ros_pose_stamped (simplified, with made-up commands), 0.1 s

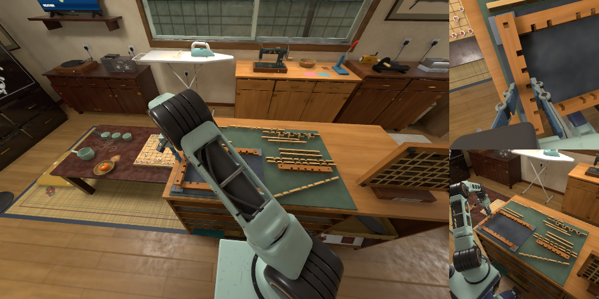R 470 400 77, 0 -13 -99, 1 -99 13, 32. Base. Head 5 48. Camera -1 142 694, 67 6 -74, 9 -100 0
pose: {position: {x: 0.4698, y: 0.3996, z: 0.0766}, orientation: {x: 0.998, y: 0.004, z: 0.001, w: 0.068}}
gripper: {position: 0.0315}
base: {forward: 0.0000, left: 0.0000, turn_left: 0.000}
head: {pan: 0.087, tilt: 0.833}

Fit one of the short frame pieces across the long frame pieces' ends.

pose: {position: {x: 0.4707, y: 0.3978, z: 0.0747}, orientation: {x: 0.999, y: 0.003, z: 0.002, w: 0.054}}
gripper: {position: 0.0000}
base: {forward: -0.0001, left: -0.0002, turn_left: 0.000}
head: {pan: 0.088, tilt: 0.833}
